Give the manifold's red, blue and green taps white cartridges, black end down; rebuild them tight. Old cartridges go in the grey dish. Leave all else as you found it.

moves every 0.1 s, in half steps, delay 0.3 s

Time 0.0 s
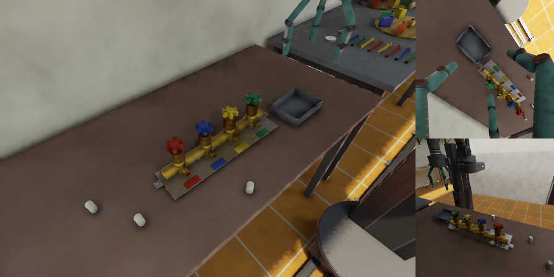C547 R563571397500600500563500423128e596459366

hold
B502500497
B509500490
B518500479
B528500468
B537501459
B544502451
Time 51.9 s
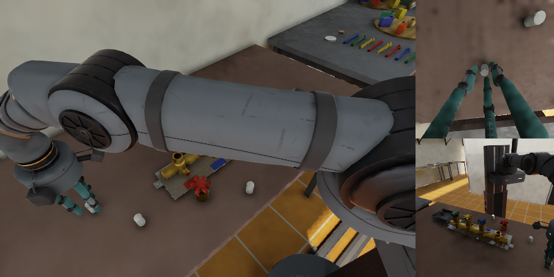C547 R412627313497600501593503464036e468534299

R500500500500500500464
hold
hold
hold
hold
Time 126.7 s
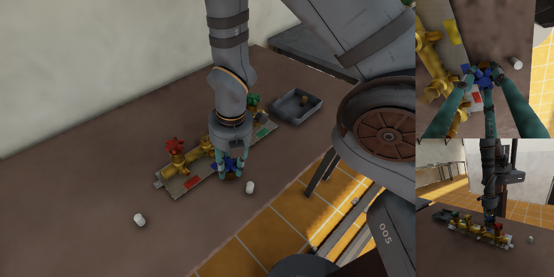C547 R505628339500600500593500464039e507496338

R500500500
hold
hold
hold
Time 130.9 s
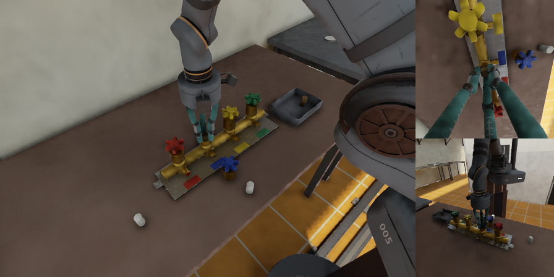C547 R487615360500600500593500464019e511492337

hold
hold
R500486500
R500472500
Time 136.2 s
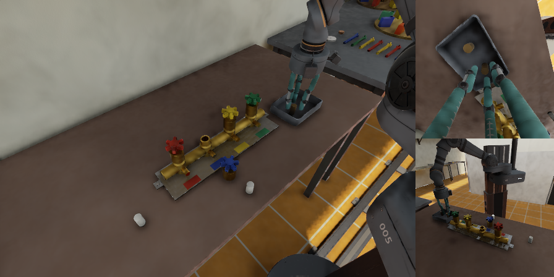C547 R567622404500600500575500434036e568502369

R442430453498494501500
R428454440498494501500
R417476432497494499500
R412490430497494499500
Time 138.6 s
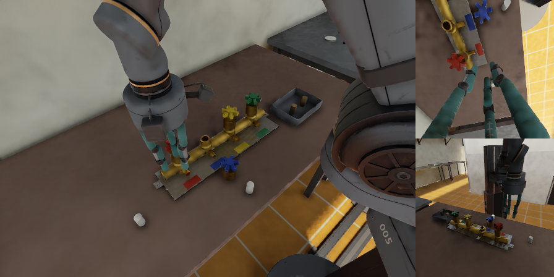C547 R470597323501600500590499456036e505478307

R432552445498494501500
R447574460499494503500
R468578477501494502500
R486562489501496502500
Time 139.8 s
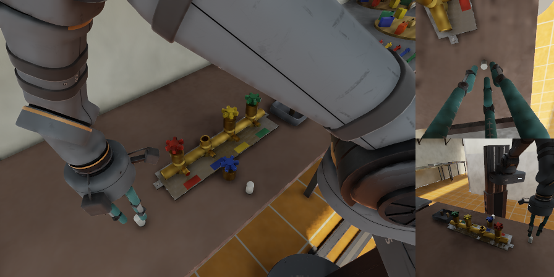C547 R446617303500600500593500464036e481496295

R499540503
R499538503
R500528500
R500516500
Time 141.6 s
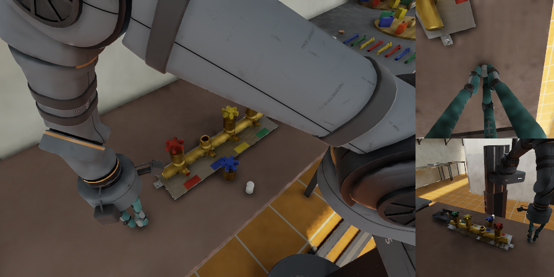C547 R446627304500600500593500463018e477503297

R503440501
R506416504
R509402509
R512398517
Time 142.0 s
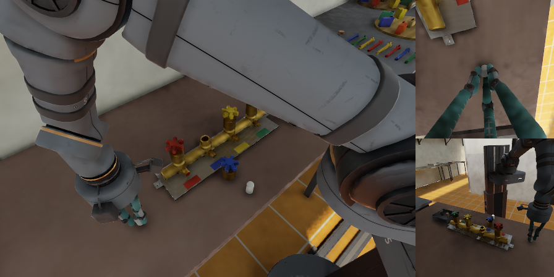C547 R446624304500600500593500463018e478501296

R521402528
R531410541
R542430556
R551452569
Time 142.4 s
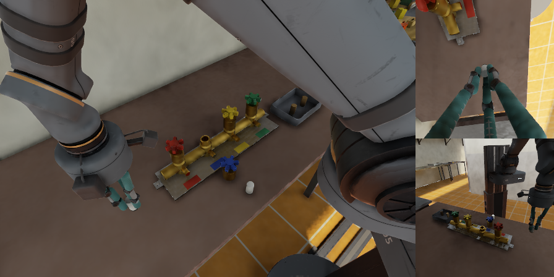C547 R448604306499600500593501464018e488488296

R558474581
R562490586
R564498585
R563500584
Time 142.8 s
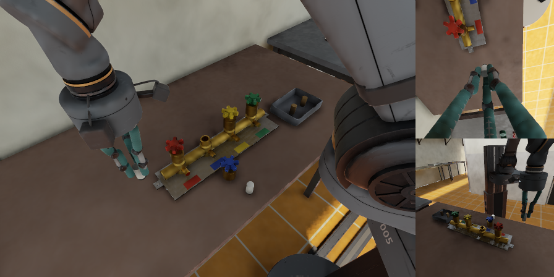C547 R456588317499600500593500464018e501479301

R561502584502500499500
R561504584
R561516582
R558534577
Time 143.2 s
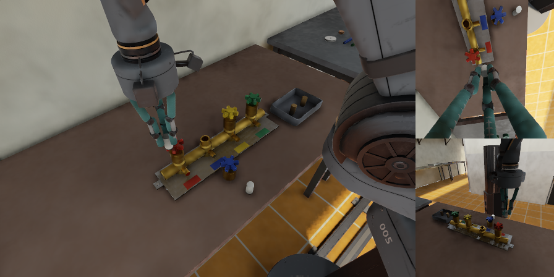C547 R470587336500600499593500464018e510477312

R548556564
R533574544
R518576525
R507558510
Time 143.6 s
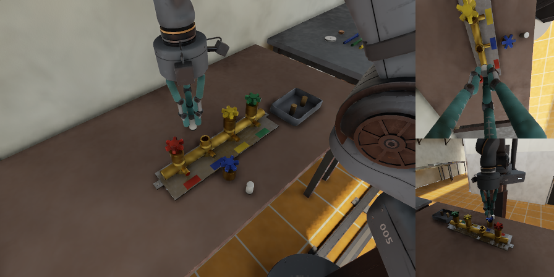C547 R483591354500600500593500464018e516479323

R501534502
R500512500
hold
hold
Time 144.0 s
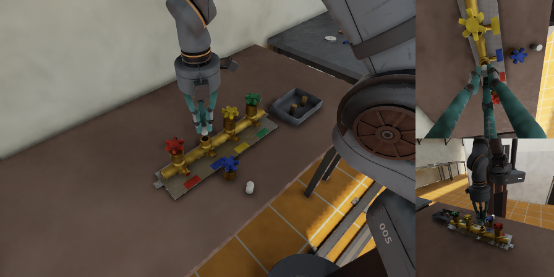C547 R487606360500600500593500464018e513486333

hold
R499502498
R499508498
R499512498
R500512500
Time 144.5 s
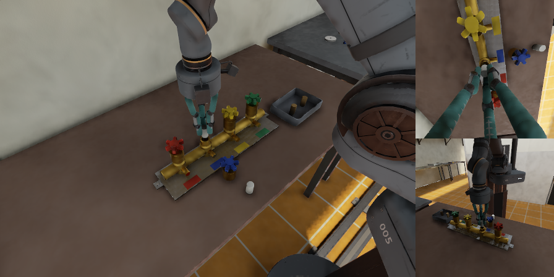C547 R488607360500600500593500464018e513487334

R500510500
R500510500
R500512500
R500516500
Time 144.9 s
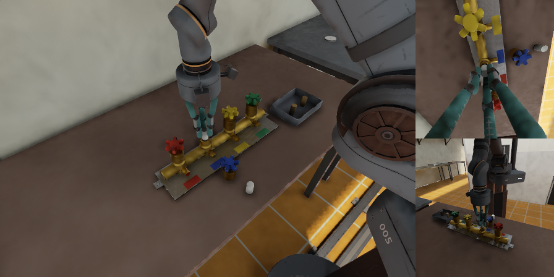C547 R487610360500600500593500464018e512488334

R500518500
R500518500
R500518500
R500518500
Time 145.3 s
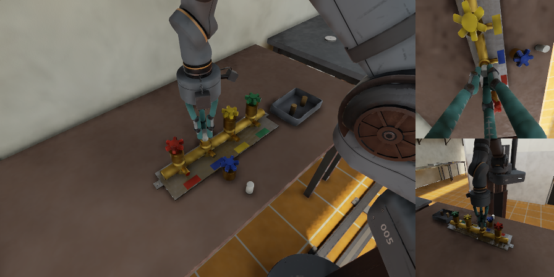C547 R487611360500600500593500464018e511489335

R500518500
R500518500
R500518500
R500520500
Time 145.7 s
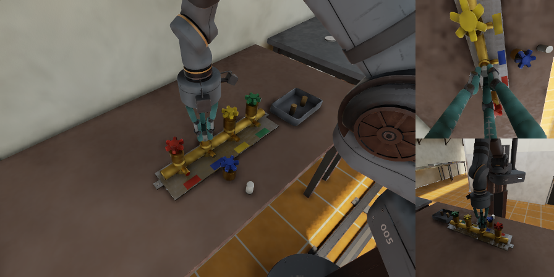C547 R487614360500600500593500463018e510491336

R500526500
R498502501
hold
hold
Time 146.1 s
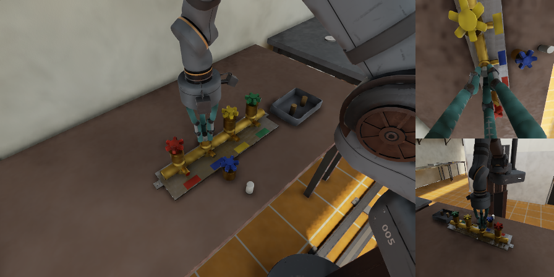C547 R487614360500600501593501464018e510492337

hold
hold
hold
R500502500500500500540
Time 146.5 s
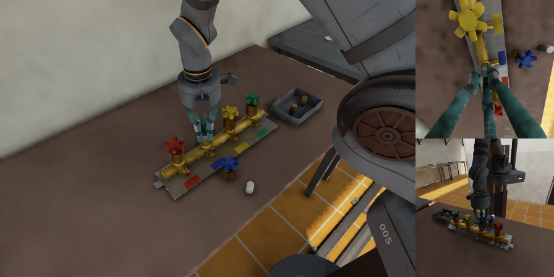C547 R487614360500600500593500463018e510492336

hold
hold
hold
hold
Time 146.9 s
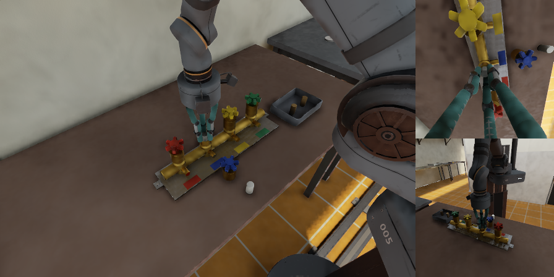C547 R487614360500600500593500463020e510492336

hold
hold
hold
R500490500
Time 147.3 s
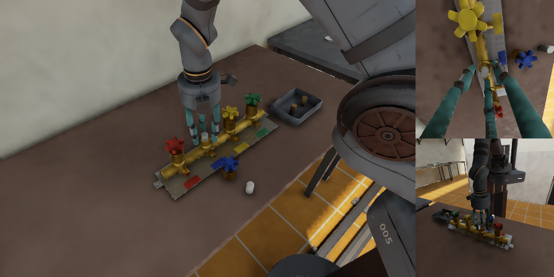C547 R487615360500600500593500463052e510492336

R500470500
R509456490
R521454473
R536464453
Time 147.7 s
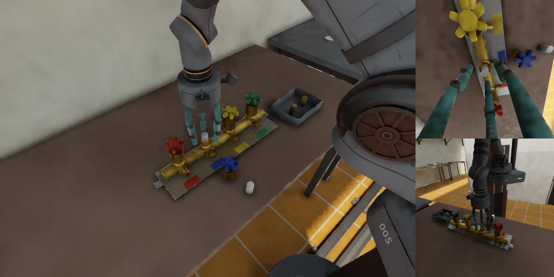C547 R487613360500600500593500463058e510491336

R550480436
R558498428
R556512429
R544522446497500499500
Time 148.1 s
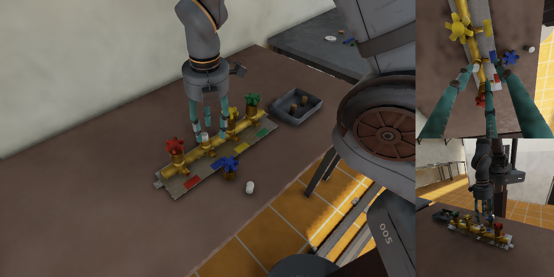C547 R493604353500600501593501463058e516483330

R527528468
R511524486
R504512494
hold
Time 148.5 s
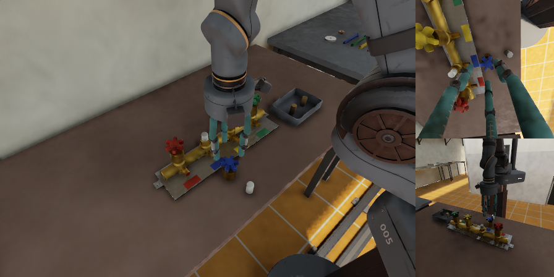C547 R504607340500600501593501464058e519478325

hold
R500524500
R498550501500502500500
R498568501500504500500
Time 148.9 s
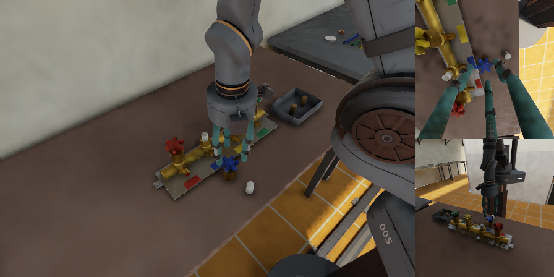C547 R505609339500600500593500463058e518479326

R498572501500504500500
R499560498501504502500
R500540500
R502518499
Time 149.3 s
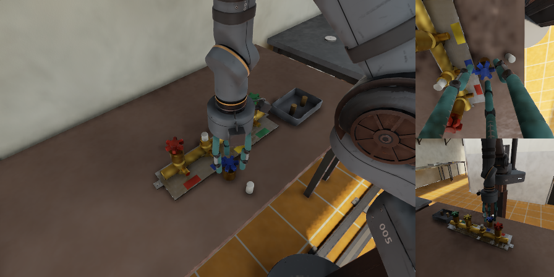C547 R505621339500600500592499462058e512487332

hold
hold
hold
R500500500500500500460
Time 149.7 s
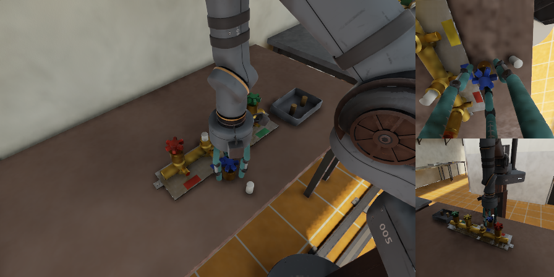C547 R505628339500600500592500460058e507495337

R500500500500500500460
R500500500500500500460
R500500500500500500460
R500500500500500500460
R500500500500500500490
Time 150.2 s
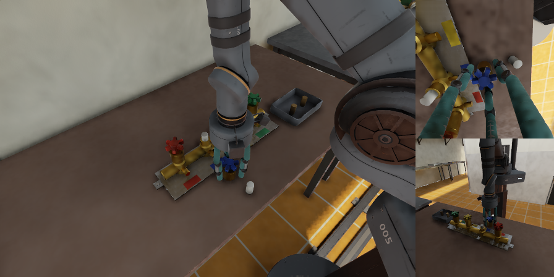C547 R505628339500600500592500460052e507495337

R500500500499500498490
R500500500499500498490
R500496500500500500500
R500476500501498502500
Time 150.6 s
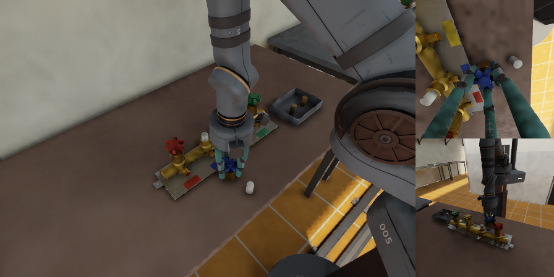C547 R505628339500600500592500460039e507495338

R497450503500492500500
R487426515500480500500
R476410530500470500500
R461416550500468500500
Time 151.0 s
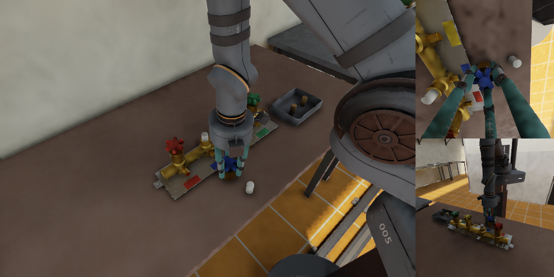C547 R505626339500600500592500461039e508493336

R449430567500466500500
R441448574500466500500
R442466572500470500500
R459492551502478499500
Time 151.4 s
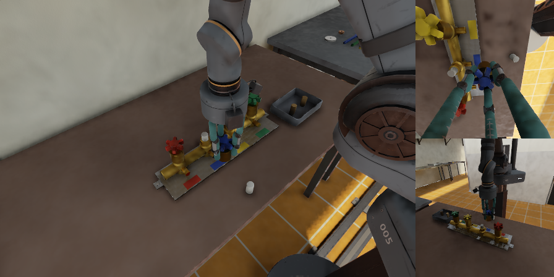C547 R500609345500600500598500479039e517481328

R477514528503486501500
R491514510502492504500
R499504503501498502500
hold
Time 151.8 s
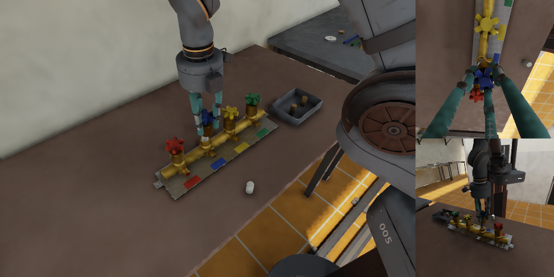C547 R489601359501600499600499501039e516484332

hold
R497508503496500495500
R495518504490500491500
R497526503487500490500
